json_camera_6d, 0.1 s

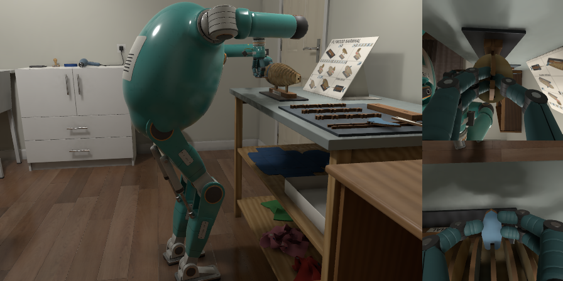R 234 -307 1761, 4 96 28, -17 -26 95, 19, tips 0 -21 130, 12 14 131, -12 18 131. L 299 -353 1866, 14 66 -74, 99 -5 14, 0, tips 0 8 145, 12 -9 146, -12 -9 146. Base. Camera 1017, -1 -97 -24
{"right": {"position": [0.234, -0.307, 1.761], "rotation": [-0.985, 0.089, -0.151, -0.169, -0.265, 0.949], "gripper": 0.019, "thumb": [0.000, -0.021, 0.130], "index": [0.012, 0.014, 0.131], "middle": [-0.012, 0.018, 0.131]}, "left": {"position": [0.299, -0.353, 1.866], "rotation": [-0.053, 0.749, 0.661, 0.989, -0.054, 0.140], "gripper": 0.000, "thumb": [0.000, 0.008, 0.145], "index": [0.012, -0.009, 0.146], "middle": [-0.012, -0.009, 0.146]}, "base": [0.000, 0.000, 0.000]}

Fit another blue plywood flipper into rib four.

{"right": {"position": [0.242, -0.307, 1.763], "rotation": [-0.985, 0.090, -0.150, -0.169, -0.265, 0.949], "gripper": 0.005, "thumb": [0.000, -0.008, 0.123], "index": [0.012, 0.003, 0.125], "middle": [-0.012, 0.009, 0.128]}, "left": {"position": [0.298, -0.354, 1.866], "rotation": [-0.052, 0.749, 0.661, 0.989, -0.054, 0.139], "gripper": 0.000, "thumb": [0.000, -0.011, 0.134], "index": [0.012, 0.007, 0.138], "middle": [-0.012, 0.009, 0.137]}, "base": [0.000, 0.000, 0.000]}
